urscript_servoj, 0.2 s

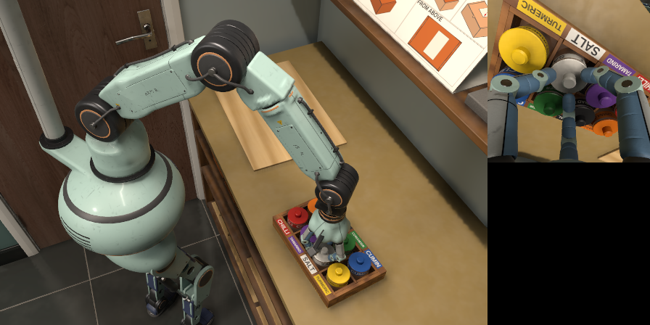R joints 76 48 93 6 38 -146, 125 -533 84, 0 0 -100, 42 91 0, 35, tips 0 -26 146, 22 13 146, -22 13 146. Torso joints 322. Base. Camera -448 -759 1090, 51 42 -75, 60 -80 -4
servoj([1.3254, 0.8413, 1.6274, 0.1051, 0.6599, -2.5423])
rq_move(192)
set_thumb([0.000, -0.026, 0.146])
set_index([0.022, 0.013, 0.146])
set_middle([-0.022, 0.013, 0.146])
set_torso([0.322])
set_base([0.000, 0.000, 0.0000])

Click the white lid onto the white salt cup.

servoj([1.3261, 0.8283, 1.6337, 0.1040, 0.6665, -2.5418])
rq_move(160)
set_thumb([0.000, -0.038, 0.146])
set_index([0.033, 0.019, 0.146])
set_middle([-0.033, 0.019, 0.146])
set_base([0.000, 0.000, -0.0001])
